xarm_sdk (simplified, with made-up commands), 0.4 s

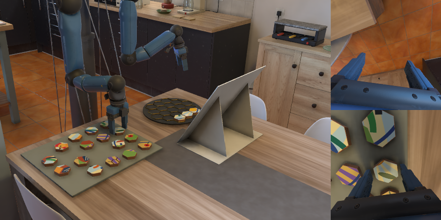R 387 -256 773, 0 0 -100, 10 100 0, 66. L 276 466 864, 14 17 -97, -79 62 0, 94. Base. Camera 1376 -1329 1568, -51 75 -43, 82 57 3
right.set_servo_cartesian([387.2, -256.0, 773.0, 179.9, -0.1, 174.5])
right.set_gripper_position(597)
left.set_servo_cartesian([275.6, 466.2, 863.9, -179.9, 12.9, -128.0])
left.set_gripper_position(850)
base.move(0.0, 0.0, 0.0)

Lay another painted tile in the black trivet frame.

right.set_servo_cartesian([387.6, -256.0, 768.0, 179.9, 0.1, 174.5])
right.set_gripper_position(416)
left.set_servo_cartesian([275.7, 466.2, 863.9, -179.9, 12.9, -128.0])
base.move(-0.1, 0.0, 0.0)
